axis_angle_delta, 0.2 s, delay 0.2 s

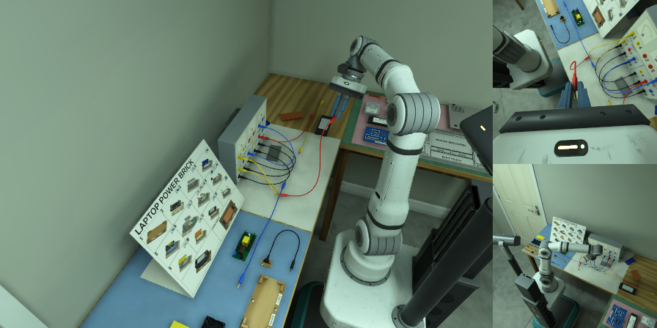R 271 -303 329, 17 47 -86, 94 -35 -1, 10. Base. Camera 225 673 965, 27 -68 -68, -94 -35 -1

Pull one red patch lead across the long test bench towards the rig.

position: 1.4 -7.0 -7.6; rotation: 0.45 -0.18 0.88 4.7; gripper: 0.0
base: 0.0 0.0 0.0
